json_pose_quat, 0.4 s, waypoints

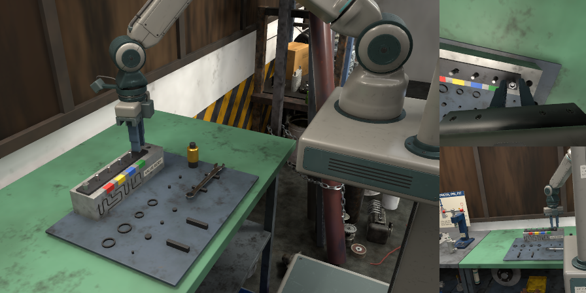R 553 292 99, -1 0 -100, 30 -95 0, 22. Base. Camera -16 968 556, 40 -79 -47, -89 -45 0
{"arm": {"position": [0.553, 0.292, 0.099], "rotation": [0.001, 0.988, 0.153, -0.005], "gripper": 0.022}, "base": [0.000, 0.000, 0.000]}

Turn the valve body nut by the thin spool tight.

{"arm": {"position": [0.552, 0.292, 0.100], "rotation": [0.002, 0.988, 0.153, -0.005], "gripper": 0.000}}
